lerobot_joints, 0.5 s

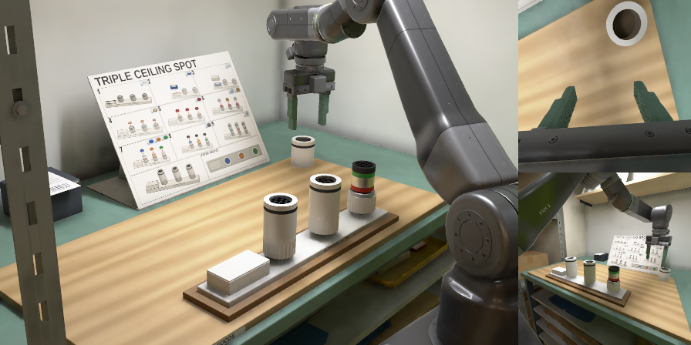R joints 18 56 43 0 82 -5, 683 -273 147, 0 0 -100, -23 -97 0, 70. Torso joints 469. Base. Camera -293 792 574, 68 -64 -36, -68 -73 1
{"j1.pos": 18.2, "j2.pos": 55.6, "j3.pos": 42.6, "j4.pos": 0.1, "j5.pos": 82.0, "j6.pos": -4.8, "grip.pos": 64, "t1.pos": 468.6, "forward.pos": 0.0, "left.pos": 0.0, "turn_left.pos": 0.0}

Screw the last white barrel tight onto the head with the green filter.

{"j1.pos": 20.5, "j2.pos": 69.7, "j3.pos": 18.9, "j4.pos": 0.0, "j5.pos": 91.2, "j6.pos": -28.3, "grip.pos": 64, "t1.pos": 468.6, "forward.pos": -0.2, "left.pos": 0.0, "turn_left.pos": 0.0}
